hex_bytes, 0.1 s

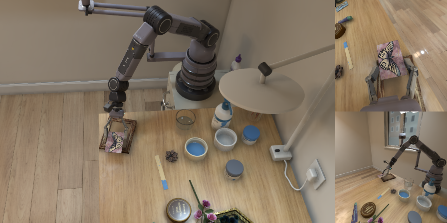R -111 1172 789, -2 73 -68, -100 3 6, 63. Camera 1232, 6 79 62, 100 -8 0

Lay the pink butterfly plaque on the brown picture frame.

78E82279D7C87FE8116A9
